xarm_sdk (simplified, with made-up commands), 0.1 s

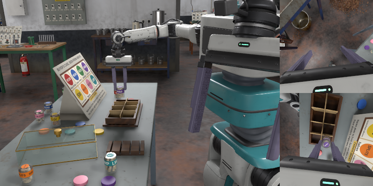R 359 -574 121, 0 1 -100, 94 -35 0, 41. L 366 424 321, 26 15 -95, 50 -87 0, 128. Base. Camera 615 782 539, -24 -92 -31, -96 27 -3
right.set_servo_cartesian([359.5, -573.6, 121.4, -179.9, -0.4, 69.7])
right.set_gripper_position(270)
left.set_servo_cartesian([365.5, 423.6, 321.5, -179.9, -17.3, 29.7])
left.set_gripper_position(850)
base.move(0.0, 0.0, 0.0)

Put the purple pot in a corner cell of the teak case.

right.set_servo_cartesian([357.8, -581.2, 114.4, -180.1, 0.0, 69.7])
right.set_gripper_position(233)
left.set_servo_cartesian([365.6, 423.8, 321.3, -179.8, -17.3, 29.7])
